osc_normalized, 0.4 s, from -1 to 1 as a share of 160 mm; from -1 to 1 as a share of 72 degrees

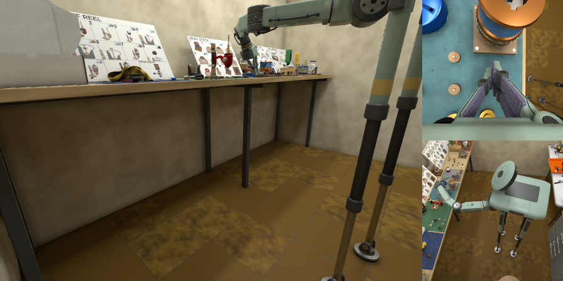R 840 -144 811, -8 -44 -89, -97 -18 18, 0. Base. Camera -111 862 802, 78 -55 -30, -58 -82 -2

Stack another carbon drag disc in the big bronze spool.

[-0.036, -0.013, -0.053, 0.000, 0.000, 0.000, 1.00, 0.000, 0.000, 0.000]
